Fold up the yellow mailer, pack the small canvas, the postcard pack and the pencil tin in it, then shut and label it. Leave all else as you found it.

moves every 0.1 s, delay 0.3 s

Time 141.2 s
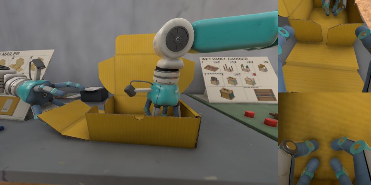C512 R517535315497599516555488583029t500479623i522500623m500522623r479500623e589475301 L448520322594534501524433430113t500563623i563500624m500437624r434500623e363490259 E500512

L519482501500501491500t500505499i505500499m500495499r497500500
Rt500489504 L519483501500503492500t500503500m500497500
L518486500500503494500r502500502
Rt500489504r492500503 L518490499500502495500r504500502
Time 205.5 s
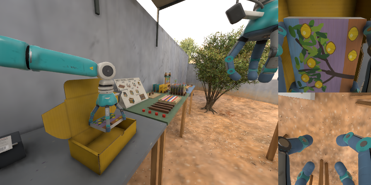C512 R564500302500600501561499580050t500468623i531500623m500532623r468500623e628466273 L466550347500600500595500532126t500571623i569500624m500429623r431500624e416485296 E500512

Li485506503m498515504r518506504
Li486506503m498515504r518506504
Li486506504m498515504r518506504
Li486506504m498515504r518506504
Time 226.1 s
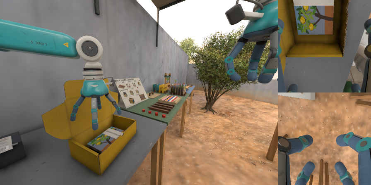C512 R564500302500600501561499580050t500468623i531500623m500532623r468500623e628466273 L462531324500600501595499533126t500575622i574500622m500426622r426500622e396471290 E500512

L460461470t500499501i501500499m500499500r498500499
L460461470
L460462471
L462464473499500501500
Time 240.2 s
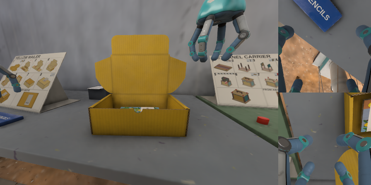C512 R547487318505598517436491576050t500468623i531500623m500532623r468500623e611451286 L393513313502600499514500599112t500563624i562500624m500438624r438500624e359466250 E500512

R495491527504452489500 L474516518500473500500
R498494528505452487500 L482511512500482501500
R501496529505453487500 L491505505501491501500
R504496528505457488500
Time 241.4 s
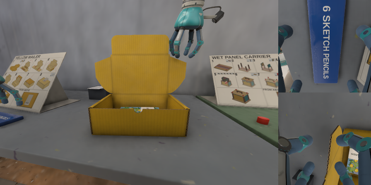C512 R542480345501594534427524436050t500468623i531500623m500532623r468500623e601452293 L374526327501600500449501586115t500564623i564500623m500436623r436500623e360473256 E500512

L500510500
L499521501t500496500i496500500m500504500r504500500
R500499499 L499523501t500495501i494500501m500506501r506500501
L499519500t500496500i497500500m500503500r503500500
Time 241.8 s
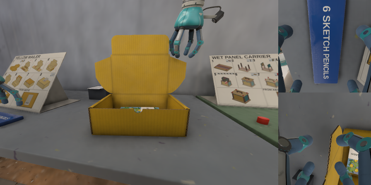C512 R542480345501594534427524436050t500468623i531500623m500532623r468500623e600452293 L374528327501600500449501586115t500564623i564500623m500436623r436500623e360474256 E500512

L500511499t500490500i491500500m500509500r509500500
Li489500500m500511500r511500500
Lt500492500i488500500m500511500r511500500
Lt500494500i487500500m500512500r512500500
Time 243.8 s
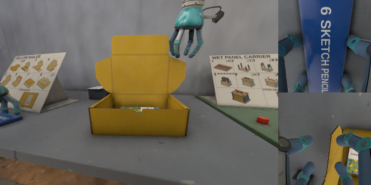C512 R542480345501594534427524436050t500468623i531500623m500532623r468500623e600452293 L373536327501600500449501586077t500547623i544500623m500456623r455500623e360477256 E500512

L500462499m499518497
L501455499m498518497
L507452499500499500500m498518497
L517454498m498518497
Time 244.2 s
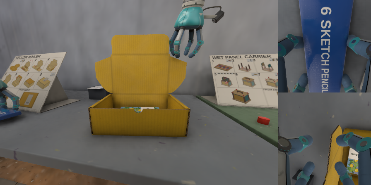C512 R542480345501594533427524436050t500468623i531500623m500532623r468500623e601452293 L373530327501600500449501586077t500547623i543500623m500456623r455500623e360476256 E500512

L535467497500498500500m498518497
L551483495500497500500m498517497
L559494494500496500500m498517497
L560498494500496500500m498518497
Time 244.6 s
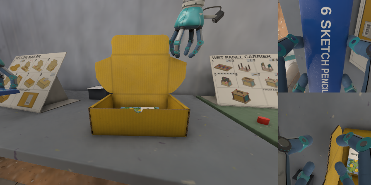C512 R542480345501594534427524436050t500468623i531500623m500532623r468500623e601452293 L379510327501600500448501586077t500547623i543500623m500456623r455500623e361469257 E500512

L560499494500496500500m498518497
L561499494500496500500m497517497
L561499494500496500500m497517497
L560499494500496499500i485501498m497517497
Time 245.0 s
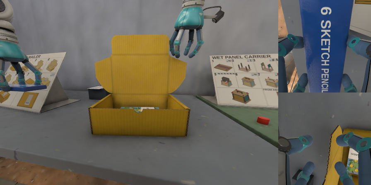C512 R542480345501594533427524436050t500468623i531500623m500532623r468500623e601452293 L405508325501600500444501583077t500547623i543500623m500456623r455500623e365470264 E500512

L560499494500497499500i485501498m497517497r518501497e528498529
L561499494500497500500i485501498m497517497r518501497e531490528
L561499494500496500500i485501498m497517497r518501497e537492529
L561499494500496499500i485501498m497517497r518501497
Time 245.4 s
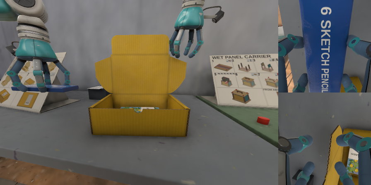C512 R542480345501594533427524436050t500468623i531500623m500532623r468500623e601452293 L432509323501600500439501579077t500547623i543500623m500456623r455500623e375473277 E500512

L560499494500496499500i485501498m497517497r518501497
L560499495500496500500i485501498m497517497r518501497
L560499496500497500500i485501498m496517497r518501497
L559499499501497499500i485501498m496517497r518501497
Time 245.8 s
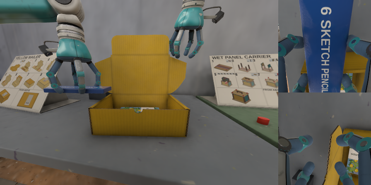C512 R542480345501594533427524436050t500468623i531500623m500532623r468500623e601452293 L459509321501600499435501576077t500547623i543500623m500456623r455500623e391470290 E500512

L555499506i485501498m496517497r518501497
L549498511i485501498m496517497r518501497
L538498511500500500500i486501498m496517497r518501497
L526499508i486501498m496517497r518501497
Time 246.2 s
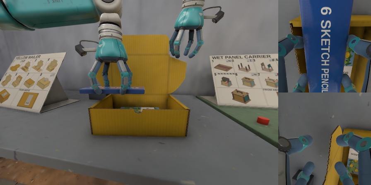C512 R542480345501594534427524436050t500468623i531500623m500532623r468500623e601452293 L485510320501600500431501572077t500547623i543500623m500456623r455500623e414469300 E500512

L513499504i486501498m496517497r518501497
Li486501498m496517497r518501497
L500498499i486501498m496517497r518501497
Li486501498m496517497r518501497
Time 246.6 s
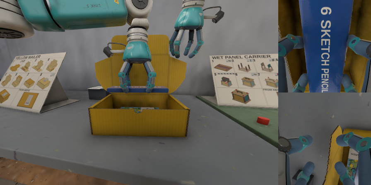C512 R542480345501594534427524436050t500468623i531500623m500532623r468500623e601452293 L500510325501600500431501572077t500547623i543500623m500456623r455500623e432468302 E500512

L500500499i486501498m496517497r518501497
L500508500i486501498m496517497r518501497
L501517501i486501498m496517497r518501497
L502525501i486501498m496517497r518501497
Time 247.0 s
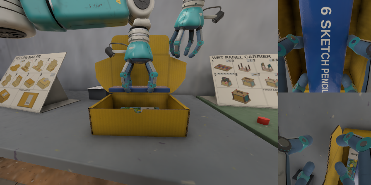C512 R542480345501594533427524436050t500468623i531500623m500532623r468500623e601452293 L500510325501600500431501572077t500547623i543500623m500456623r455500623e433468302 E500512

L502528500i486501498m496517497r518501497
L502525500500500501500i486501498m496517497r518501497
L501520500i487501498m495517497r518501497
L501515500i487501498m495517497r518501497
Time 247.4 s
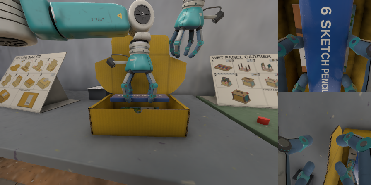C512 R542480345501594533427524436050t500468623i531500623m500532623r468500623e601452293 L501519326501600500431501572077t500547623i543500623m500456623r455500623e433472302 E500512

L500513499t500494500i490501499m497513499r514501499
L500507499t500498500i497500500m499504500r505500500
Lt500501500i501500500m500499500r499500500
Lt500502500i502500500m500498500r498500500
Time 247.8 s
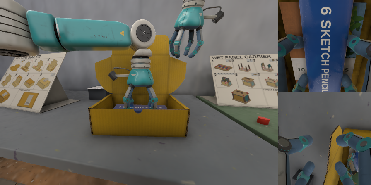C512 R542480345501594533427524436050t500468623i531500623m500532623r468500623e601452293 L501529326500600500431500572077t500547623i543500623m500456623r455500623e434478302 E500512

Lt500503500i503500500m500497500r497500500
Lt500504500i505500500m500496500r496500500
Lt500507500i511500500m500490500r492500500
Li512500500m500489500r492500500
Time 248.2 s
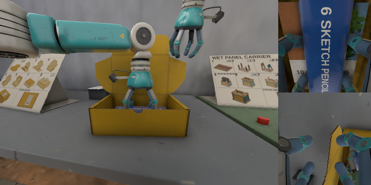C512 R542480345501594534427524436050t500468623i531500623m500532623r468500623e601452293 L501529326500600500431500572081t500549623i545500623m500454623r453500623e434478302 E500512

Lt500502500i511500500m500490500r492500500
Lt500499500i508500500m500493500
Lr496500500
hold
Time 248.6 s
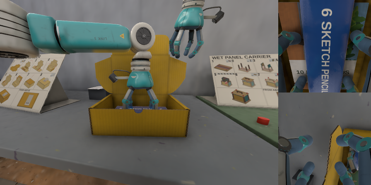C512 R542480345501594533427524436050t500468623i531500623m500532623r468500623e601452293 L501529326500600500431500572096t500555623i553500623m500446623r447500623e434478302 E500512

Lm500499500
Lt500496500i496500501m500504501r505500501
Lt500491500i487500501m500512501r513500501
Lt500487499i480500500m500520500r520500499
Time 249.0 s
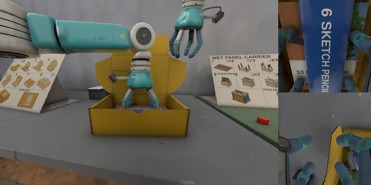C512 R542480345501594534427524436050t500468623i531500623m500532623r468500623e601452293 L501529326500600500431500572099t500554623i558500623m500442623r444500623e434478302 E500512

L499499499t500489499i480500500m500519500r519500499
L499490499t500508500i504500500m500496499r493500500
L499477500t500511500i508500500m500492499r488500500
L500463500t500512500i509500499m500491499r487500499
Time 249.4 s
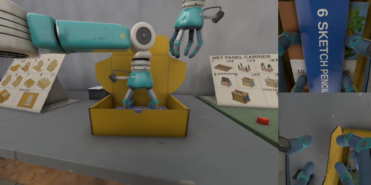C512 R542480345501594534427524436050t500468623i531500623m500532623r468500623e601452293 L501529326500600500431500572079t500544623i548500623m500452624r455500623e434478302 E500512

L498457499500502500500t500498500i497500500m500504500r504500500
L488455499502510501500t500485500i489500500m500512500r511500500
Re500501500 L475455500504520502500t500485500r512500500e480471497
L463458500506530503500i489500500m500512500r511500500e468468494
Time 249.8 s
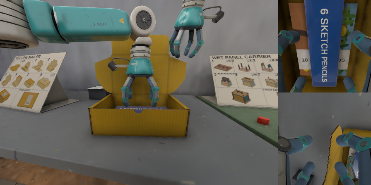C512 R542480345501594534427524436050t500468623i531500623m500532623r468500623e601452293 L501518326500600500431500572096t500555623i555500623m500446623r445500623e434473302 E500512

L454462500507537505500i488500500m500512500r512500500e458471490
L450464500508540505500t500496500i488500500m500510500r511500500e452472485
L450466501508541505500t500495500i494500500m500505500r505500500e452477482
L453468508508543506500t500495500i496500500m500504500r504500500
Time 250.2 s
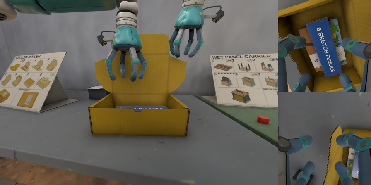C512 R542480345501594533427524436050t500468623i531500623m500532623r468500623e600452293 L488499327498600507461492592068t500540623i542500624m500460623r458500623e425460300 E500512

L459471517508544507500t500495500m500502500
L474481530508541508500t500497499i495500499m500504499r505500499
L487489540508536509500t500494498i489500497m500510497r511500497
L495495537506528508500t500498500i500500499m500500501r501500500
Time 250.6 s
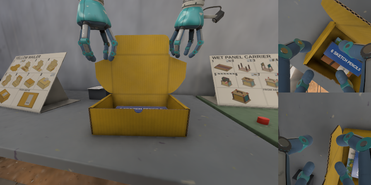C512 R542480345501594534427524436050t500468623i531500623m500532623r468500623e601452293 L467485330499598521524480595055t500535623i533500624m500467623r466500623e405451293 E500512

L497497527504520506500t500500501m500497501r497500501
L499498514503511503500i505500501r495500501
Lm500498500
hold
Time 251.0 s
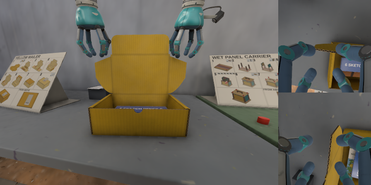C512 R542480345501594533427524436050t500468623i531500623m500532623r468500623e601452293 L461481346501595531570477568047t500531623i529500622m500470623r471500623e403451292 E500512

hold
R500507499 L500507498
R500516498499500500500t500505500i495500500m500495500r505500500 L500515498500499501500t500495500i496500500m500504500r504500500
R500520499t500506500i494500500e504506500 L500519499i490500500m500505500r510500500
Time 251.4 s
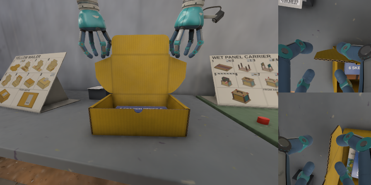C512 R542480345501594534427524436050t500468623i531500623m500532623r468500623e601452293 L461480348501595532572477565050t500532623i531500623m500469623r468500623e403452293 E500512

R500519499t500506500m500495500r506500500e504506500 L500519499t500494500i496500500m500505500r505500500
R500517498t500506500i494500500m500495500r506500500 L499518498t500495500i495500500m500505500r505500500
R500515499t500506500i494500500m500495500r506500500 L500514499t500495500i495500500m500505500r505500500
R500508499t500506500i494500500m500495500r506500500 L500507499t500495500m500505500
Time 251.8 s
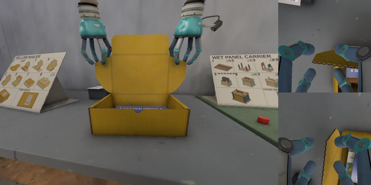C512 R542487345501595533427523436042t500473623i527500623m500528623r472500623e602454293 L461488348500595532572478566043t500528623i526500623m500472623r473500623e402454293 E500512

Rt500506500i494500500m500494500r506500500 Lt500495500i495500500m500505500r505500500
Rt500506500i494500500m500494500r506500500 L500498499t500495500i495500500m500505500r505500500
Rt500506500i494500500m500494500r506500500 Lt500495500i495500500m500505500r505500500
Rt500506500i494500500m500494500r506500500 Lt500495500i495500500m500505500r505500500
